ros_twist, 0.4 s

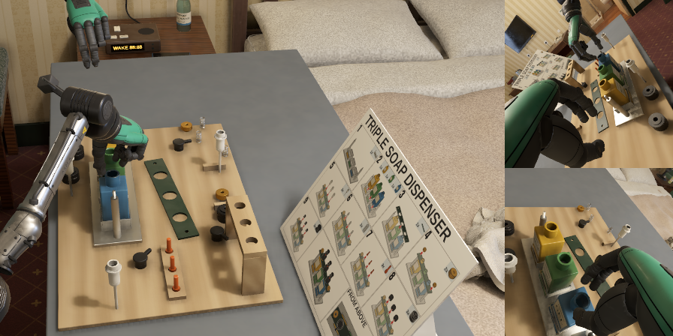R 500 -55 151, -17 15 -97, 71 70 -1, 32, tips 15 23 124, 23 70 125, 6 70 125, -10 41 66, -22 39 60. L 476 277 202, 13 -27 -96, -16 94 -28, 31, tips 15 -23 124, 24 -70 125, 6 -70 125, -10 -40 66, -22 -39 59. Base. Camera 483 -1174 902, 20 80 -56, 98 -22 4

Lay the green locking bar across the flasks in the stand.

right_twist: {linear: {x: 0.000, y: 0.000, z: 0.000}, angular: {x: 0.00, y: 0.00, z: 0.00}}
right_gripper: {position: 0.068}
right_thumb: {thumb_x: -0.001, thumb_y: -0.084, thumb_z: -0.003}
right_index: {index_x: -0.016, index_y: 0.084, index_z: -0.003}
right_middle: {middle_x: 0.000, middle_y: -0.063, middle_z: -0.110}
right_ring: {ring_x: 0.000, ring_y: 0.000, ring_z: 0.000}
right_little: {little_x: 0.000, little_y: 0.000, little_z: 0.000}
left_twist: {linear: {x: 0.000, y: 0.000, z: 0.000}, angular: {x: 0.00, y: 0.00, z: 0.00}}
left_gripper: {position: 0.032}
left_thumb: {thumb_x: 0.000, thumb_y: 0.000, thumb_z: 0.000}
left_index: {index_x: 0.000, index_y: 0.000, index_z: 0.000}
left_middle: {middle_x: 0.000, middle_y: 0.000, middle_z: 0.000}
left_ring: {ring_x: 0.000, ring_y: 0.000, ring_z: 0.000}
left_little: {little_x: 0.000, little_y: 0.000, little_z: 0.000}
cmd_vel: {linear: {x: 0.000, y: 0.000}, angular: {z: 0.000}}
